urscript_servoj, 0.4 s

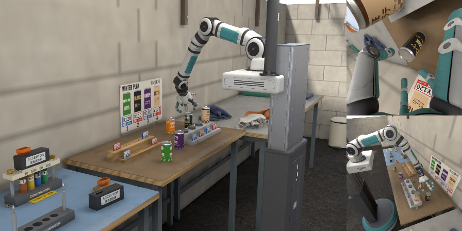R joints 14 66 84 99 -35 -139, 669 -291 145, 19 -62 -76, 95 30 -1, 77, tips 0 -47 147, 113 -37 129, 27 37 147, -27 38 146, -112 -36 130. Torso joints 913. Base. Camera -679 1888 656, 54 -81 -21, -83 -56 0
servoj([0.2369, 1.1520, 1.4683, 1.7194, -0.6032, -2.4297])
rq_move(130)
set_thumb([0.000, -0.047, 0.147])
set_index([0.113, -0.037, 0.129])
set_middle([0.027, 0.037, 0.147])
set_ring([-0.027, 0.038, 0.146])
set_little([-0.112, -0.036, 0.130])
set_torso([0.913])
set_base([0.000, 0.000, 0.0000])

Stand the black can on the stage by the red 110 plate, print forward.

servoj([0.2396, 1.1596, 1.4648, 1.7076, -0.5994, -2.4195])
set_middle([0.028, 0.037, 0.146])
set_little([-0.114, -0.037, 0.128])
